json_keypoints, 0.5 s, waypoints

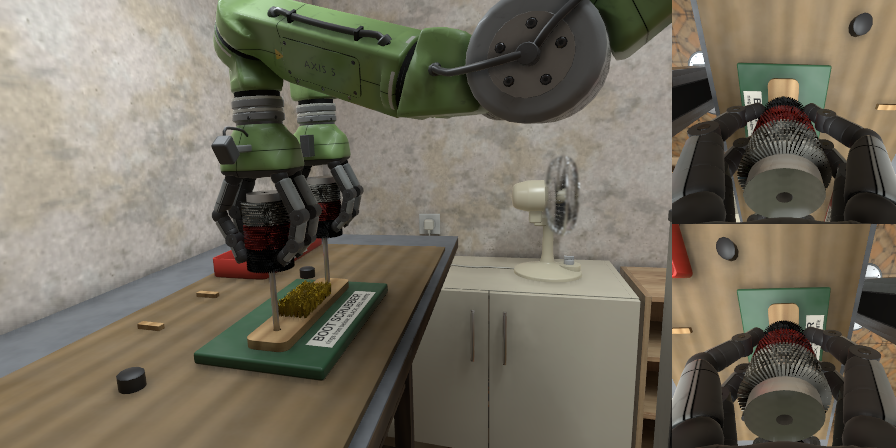R 418 -54 142, 0 -1 -100, -100 0 0, 40, tips 19 -28 146, 18 28 146, -18 28 146, -18 -28 146. L 418 126 140, 0 0 -100, 100 0 0, 39, tips 19 28 146, 18 -28 146, -18 -28 146, -18 28 146. Base. Camera 151 604 267, 34 -92 -18, -94 -34 -6
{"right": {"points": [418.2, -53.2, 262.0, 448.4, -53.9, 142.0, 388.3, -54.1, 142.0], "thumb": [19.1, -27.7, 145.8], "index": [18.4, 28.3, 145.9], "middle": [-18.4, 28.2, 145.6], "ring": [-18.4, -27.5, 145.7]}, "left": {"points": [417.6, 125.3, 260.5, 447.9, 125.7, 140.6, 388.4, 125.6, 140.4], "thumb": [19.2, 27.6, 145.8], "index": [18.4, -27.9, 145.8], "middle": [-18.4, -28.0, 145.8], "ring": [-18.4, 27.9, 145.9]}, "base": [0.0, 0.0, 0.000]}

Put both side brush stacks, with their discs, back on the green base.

{"right": {"points": [417.0, -53.4, 236.9, 440.4, -53.9, 117.0, 394.9, -54.1, 116.8], "thumb": [18.3, -7.1, 138.5], "index": [21.4, -2.7, 132.9], "middle": [-15.4, -0.8, 134.6], "ring": [-15.4, 0.4, 135.7]}, "left": {"points": [416.6, 125.5, 235.3, 440.2, 126.1, 115.5, 395.4, 126.0, 115.1], "thumb": [18.7, 6.0, 138.2], "index": [20.4, 3.1, 133.8], "middle": [-16.4, 2.0, 134.8], "ring": [-16.4, -3.1, 133.8]}, "base": [0.1, 0.0, 0.000]}
